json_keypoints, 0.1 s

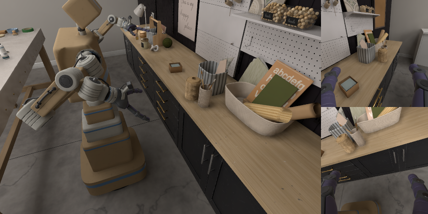R 213 -491 968, 78 16 -61, -9 -93 -36, 126, tips 0 -74 146, 0 74 147. L 439 313 1044, 47 -87 -18, -88 -48 2, 126, tips 0 75 146, 0 -74 147. Camera 76 -1112 1428, 26 75 -60, 94 -35 -3
{"right": {"points": [119.7, -510.5, 1040.5, 219.7, -423.5, 993.8, 206.5, -559.3, 941.4], "thumb": [0.0, -74.4, 146.1], "index": [0.0, 73.6, 146.8]}, "left": {"points": [383.0, 416.6, 1065.7, 374.7, 277.8, 1045.9, 503.1, 347.5, 1042.6], "thumb": [0.0, 74.6, 146.0], "index": [0.0, -74.1, 146.5]}}

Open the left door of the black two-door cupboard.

{"right": {"points": [120.0, -510.1, 1040.4, 219.9, -423.2, 993.7, 206.8, -558.9, 941.3], "thumb": [0.0, -73.4, 146.1], "index": [0.0, 72.6, 146.8]}, "left": {"points": [383.1, 417.0, 1065.2, 374.9, 278.2, 1045.5, 503.2, 347.9, 1042.2]}}
